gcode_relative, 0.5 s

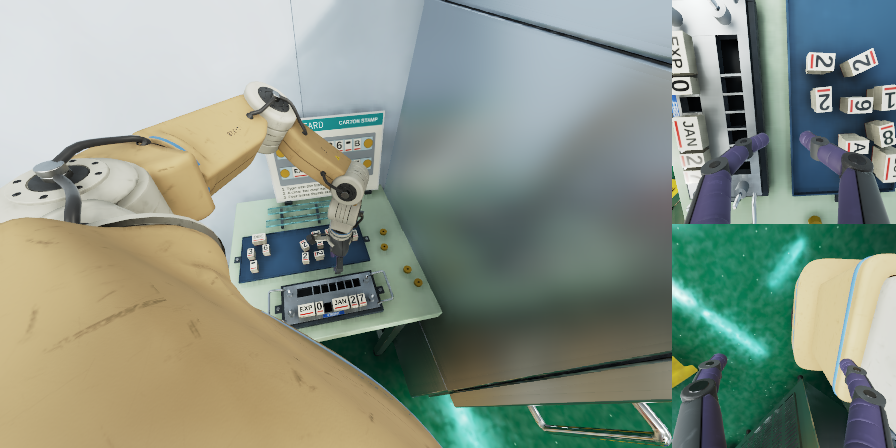R -3 -304 596, 0 0 -100, 0 100 0, 126, tips 0 -74 146, 0 74 147. L 327 301 909, -7 8 -99, 58 81 2, 35, tips 0 26 146, 0 -25 146. Base. Head 43 50. Camera 70 53 1523, 46 44 -77, 68 -73 0

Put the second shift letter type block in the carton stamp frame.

T2 G91 G1 X111.0 Y28.4 Z0.3 A-3.4 B-3.3 C0.1 S34.9
